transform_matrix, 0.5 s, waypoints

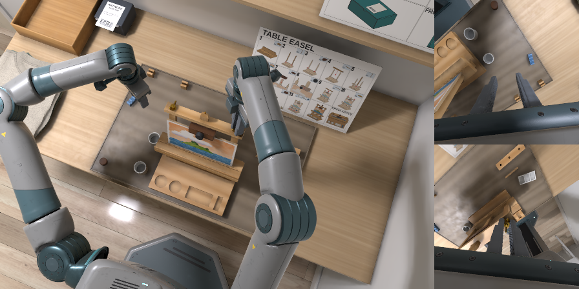R 593 -27 355, -22 -1 -98, -65 -75 15, 13. L 589 313 237, 0 0 -100, 41 91 0, 44. Camera 235 -135 1455, 25 12 -96, 43 -90 0
right matrix: 0.732 -0.646 -0.216 0.593 -0.663 -0.748 -0.011 -0.027 -0.154 0.152 -0.976 0.355; gripper: 0.013
left matrix: -0.913 0.407 -0.001 0.589 0.407 0.913 0.000 0.313 0.001 -0.001 -1.000 0.237; gripper: 0.044

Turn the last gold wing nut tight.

right matrix: -0.291 -0.931 -0.219 0.593 -0.953 0.303 -0.019 -0.028 0.084 0.203 -0.976 0.356; gripper: 0.000
left matrix: -0.913 0.407 -0.001 0.588 0.407 0.913 -0.001 0.313 0.001 -0.001 -1.000 0.236
